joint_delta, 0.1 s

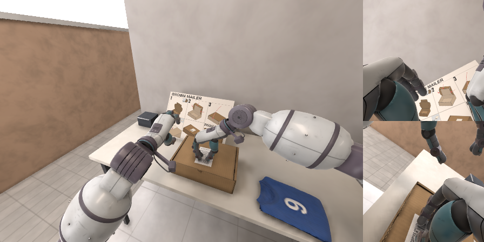R joints 110 33 -80 99 94 -60 -23, 711 60 107, 1 1 -100, 10 99 1, 13, tips 22 42 153, 30 75 155, 6 74 154. L joints 45 28 -12 140 -4 -63 36, 701 194 230, 78 -6 -63, -63 -5 -77, 55, tips 21 -20 153, 30 -96 154, 6 -96 154. Torso joints 372. Base. Head 17 29. Camera 242 26 548, 84 25 -49, 29 -96 0

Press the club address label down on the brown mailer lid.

R493500499500496504498501t500500500i500500500m500501501 L500500500500500500500501t500500500i500500500m500500500 B500500500
